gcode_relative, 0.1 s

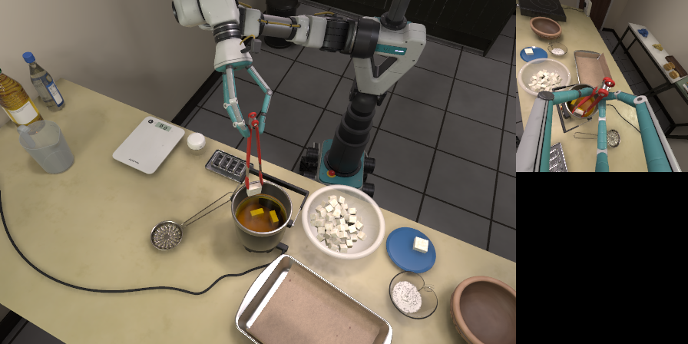R 690 -367 402, 66 37 -65, 49 -87 0, 11, tips 0 -27 198, 4 2 198, -4 3 199. Base. Camera 1233 -253 1040, -57 -9 -82, -20 98 3

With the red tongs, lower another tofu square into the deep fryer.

G91 G1 X2.1 Y0.7 Z0.0 A0.0 B0.0 C0.0 S24.5
M100 (thumb) 0.0 1.1 0.0
M100 (middle) 1.0 0.0 0.0
